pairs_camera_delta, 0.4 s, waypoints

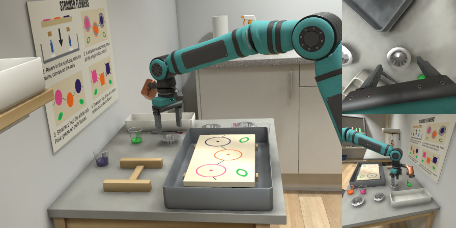R -6 48 1537, 8 96 28, -70 26 -66, 92. Camera 550, -8 -95 -29

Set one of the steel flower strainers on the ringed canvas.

position x=+2 y=+39 z=+12
